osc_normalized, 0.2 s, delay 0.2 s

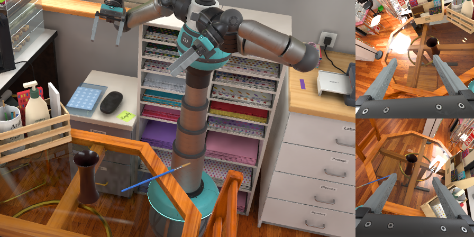R 368 -116 480, 53 62 -58, 81 -57 14, 80. L 337 287 562, 75 -16 -64, -46 -82 -34, 80. Camera 1040 1256 1274, -48 -64 -60, -83 56 8

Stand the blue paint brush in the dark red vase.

[0.000, 0.000, 0.000, 0.000, 0.000, 0.000, -1.00, 0.158, -0.037, -0.242, -0.158, 0.092, -0.123, -1.00]
